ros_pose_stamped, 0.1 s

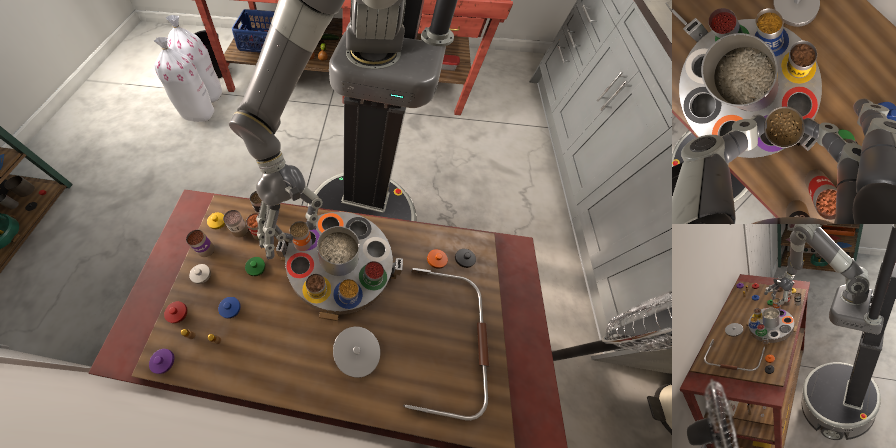R 538 -65 151, 33 36 -87, 75 -66 1, 42, tips 0 -34 175, 30 95 176, 0 32 177, -30 95 176. Base. Camera 872 148 834, -48 -16 -87, -29 96 -2
pose: {position: {x: 0.5379, y: -0.0646, z: 0.1510}, orientation: {x: -0.881, y: -0.400, z: -0.232, w: 0.099}}
gripper: {position: 0.0425}
thumb: {thumb_x: 0.0000, thumb_y: -0.0335, thumb_z: 0.1750}
index: {index_x: 0.0303, index_y: 0.0949, index_z: 0.1764}
middle: {middle_x: 0.0000, middle_y: 0.0322, middle_z: 0.1773}
ring: {ring_x: -0.0303, ring_y: 0.0952, ring_z: 0.1762}
base: {forward: 0.0000, left: 0.0000, turn_left: 0.000}

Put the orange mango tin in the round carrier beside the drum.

pose: {position: {x: 0.4904, y: -0.0445, z: 0.1489}, orientation: {x: -0.868, y: -0.430, z: -0.224, w: 0.110}}
gripper: {position: 0.0277}
thumb: {thumb_x: 0.0000, thumb_y: -0.0066, thumb_z: 0.1662}
index: {index_x: 0.0303, index_y: 0.0945, index_z: 0.1766}
middle: {middle_x: 0.0000, middle_y: -0.0084, middle_z: 0.1611}
ring: {ring_x: -0.0303, ring_y: 0.0947, ring_z: 0.1765}
base: {forward: 0.0002, left: 0.0000, turn_left: 0.000}
